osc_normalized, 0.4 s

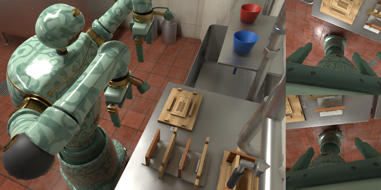R 388 -138 233, 0 0 -100, 0 -100 0, 110. L 397 110 299, 0 0 -100, 0 -100 0, 110. Base. Camera 601 -544 758, -23 66 -72, 96 27 -6

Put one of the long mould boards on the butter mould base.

[0.000, 0.002, 0.000, 0.000, 0.000, 0.000, -1.00, 0.000, 0.003, 0.000, 0.000, 0.000, 0.000, -1.00, 0.035, 0.413, 0.303]
